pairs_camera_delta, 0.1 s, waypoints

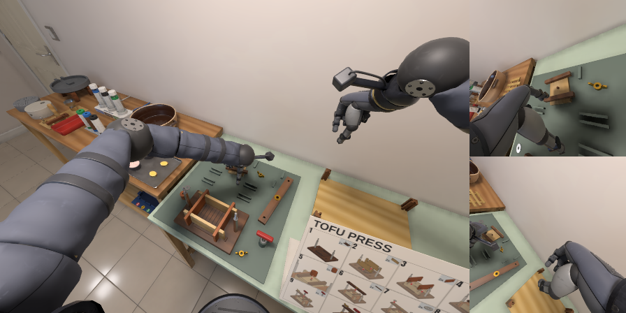R 266 -60 456, 0 69 72, 10 -72 69, 17, tips 15 24 124, 15 69 125, 6 43 74, -10 40 66, -22 39 60. L 4 66 770, -10 73 68, 16 69 -71, 96, tips 15 10 124, 24 -101 126, 6 -103 125, -10 -40 66, -22 -39 59. Base. Camera 1511, 0 -69 -72

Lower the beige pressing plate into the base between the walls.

R: position x=+0 y=+0 z=+0 grip=-1 thumb thumb_x=+0 thumb_y=+0 thumb_z=+0 index index_x=+1 index_y=+1 index_z=+0 middle middle_x=+0 middle_y=+0 middle_z=+1 ring ring_x=-1 ring_y=+0 ring_z=+0 little little_x=+0 little_y=+0 little_z=+0 | L: position x=+8 y=-25 z=+36 rotation rx=+1.1 ry=+10.2 rz=+6.1 grip=-1 thumb thumb_x=+0 thumb_y=+0 thumb_z=+0 index index_x=+0 index_y=-2 index_z=-1 middle middle_x=+0 middle_y=+0 middle_z=+1 ring ring_x=+0 ring_y=+0 ring_z=+0 little little_x=+1 little_y=+0 little_z=+0 | base forward=+1 left=+0 turn_left=+0.0
